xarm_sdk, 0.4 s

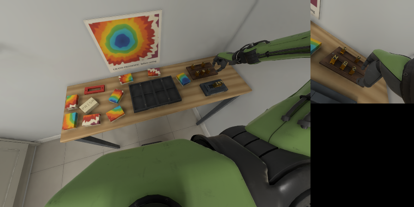R 536 -485 69, 8 0 -100, 100 6 8, 18, tips 15 24 124, 15 70 125, 7 44 74, -10 40 66. Base. Head -11 63. Camera 114 -12 552, 45 -9 -89, -19 -98 0
arm.set_servo_cartesian([536.0, -485.0, 68.7, 175.7, 0.2, 93.4])
arm.set_gripper_position(158)
arm.move_thumb(14.9, 24.0, 124.2)
arm.move_index(14.9, 70.0, 125.2)
arm.move_middle(6.6, 43.7, 74.1)
arm.move_ring(-9.8, 40.5, 66.0)
base.move(0.0, 0.0, 0.0)
head.move(-10.9, 62.8)

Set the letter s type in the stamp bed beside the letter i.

arm.set_servo_cartesian([534.6, -486.6, 68.6, 175.4, 0.1, 93.6])
arm.set_gripper_position(154)
arm.move_thumb(15.0, 23.6, 124.2)
arm.move_index(14.7, 69.6, 125.1)
arm.move_middle(6.5, 43.0, 73.7)
arm.move_ring(-9.8, 40.5, 65.2)
base.move(-0.1, 0.0, 2.3)
